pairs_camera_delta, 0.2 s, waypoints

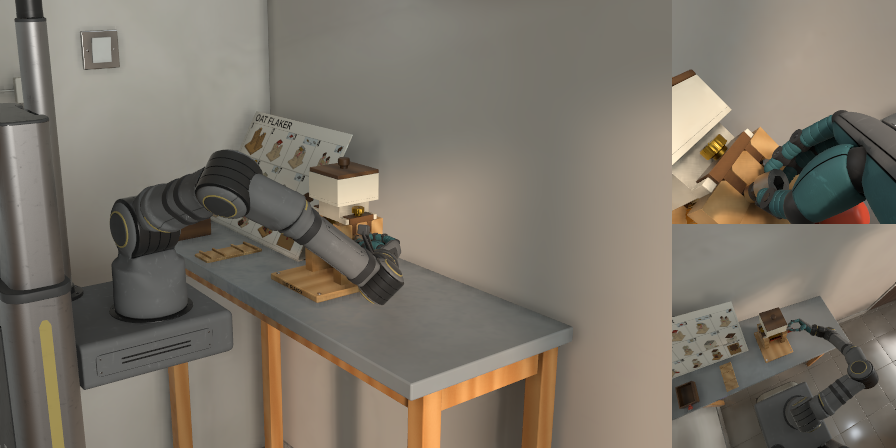R 58 34 1675, -56 -20 80, 83 -13 55, 12, tips 14 27 104, 21 50 105, 5 52 105. Base. Camera 610, -1 -96 -28

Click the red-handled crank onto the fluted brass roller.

position x=-3 y=-2 z=+4 rotation rx=+0.1 ry=+0.0 rz=-0.2 grip=-11 thumb thumb_x=+2 thumb_y=+15 thumb_z=-6 index index_x=-1 index_y=-8 index_z=-3 middle middle_x=+0 middle_y=-7 middle_z=-3 | base forward=+0 left=+0 turn_left=+0.0
